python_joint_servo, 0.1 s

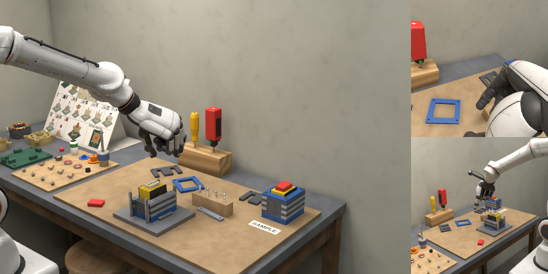R joints 7 -9 125 -39 32 68, 594 -82 966, 27 21 -94, 61 -80 -1, 28, tips 21 32 177, 22 101 178, 9 62 105, -14 57 94, -30 55 85. Torso joints 407. Base. Camera -415 -1049 1496, 73 59 -33, 62 -78 -2
arm.servo_j([0.114, -0.150, 2.183, -0.684, 0.567, 1.181])
arm.gripper.move(0.028)
arm.move_thumb(0.021, 0.032, 0.177)
arm.move_index(0.022, 0.101, 0.178)
arm.move_middle(0.009, 0.062, 0.105)
arm.move_ring(-0.014, 0.057, 0.094)
arm.move_little(-0.030, 0.055, 0.085)
torso.move(0.407)
base.move(0.000, 0.000, 0.000)

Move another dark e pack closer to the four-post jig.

arm.servo_j([-0.006, -0.082, 2.128, -0.942, 0.715, 1.568])
arm.move_thumb(0.022, 0.031, 0.176)
arm.move_index(0.021, 0.100, 0.178)
arm.move_middle(0.008, 0.062, 0.105)
arm.move_little(-0.030, 0.056, 0.085)
